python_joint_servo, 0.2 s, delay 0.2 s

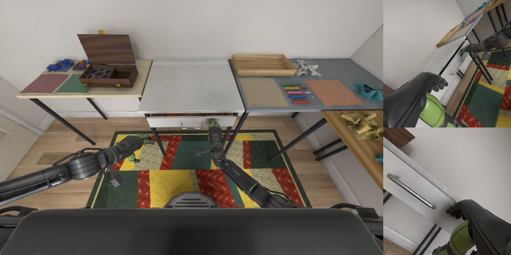R joints 9 15 -41 76 -83 -34 108, 539 -116 689, 70 1 -71, 71 2 70, 85, tips 15 -3 125, 21 97 125, 4 97 125, -12 97 121, -27 96 107. L joints -5 80 -35 138 12 -27 49, 331 211 834, 22 -15 -96, -78 56 -27, 83, tips 15 2 124, 21 -96 126, 4 -96 125, -12 -96 122, -28 -97 106. Torso joints 401. Base. Head 0 55. Camera 92 2 1363, 57 0 -82, 0 -100 0
right.servo_j([0.151, 0.268, -0.724, 1.319, -1.446, -0.597, 1.891])
right.gripper.move(0.085)
right.move_thumb(0.015, -0.003, 0.125)
right.move_index(0.021, 0.097, 0.125)
right.move_middle(0.004, 0.097, 0.125)
right.move_ring(-0.012, 0.097, 0.121)
right.move_little(-0.027, 0.096, 0.107)
left.servo_j([-0.094, 1.404, -0.613, 2.400, 0.217, -0.466, 0.862])
left.gripper.move(0.083)
left.move_thumb(0.015, 0.002, 0.124)
left.move_index(0.021, -0.096, 0.126)
left.move_middle(0.004, -0.096, 0.125)
left.move_ring(-0.012, -0.096, 0.122)
left.move_little(-0.028, -0.097, 0.106)
torso.move(0.401)
base.move(0.000, 0.000, 0.000)
head.move(-0.002, 0.961)

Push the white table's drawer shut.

right.servo_j([0.177, 0.254, -0.725, 1.279, -1.459, -0.596, 1.920])
right.move_thumb(0.015, -0.002, 0.125)
right.move_index(0.021, 0.099, 0.124)
right.move_middle(0.004, 0.097, 0.124)
right.move_little(-0.028, 0.097, 0.106)
left.servo_j([-0.094, 1.403, -0.613, 2.400, 0.219, -0.466, 0.860])
left.move_index(0.021, -0.095, 0.126)
left.move_little(-0.028, -0.096, 0.106)
head.move(-0.004, 0.961)
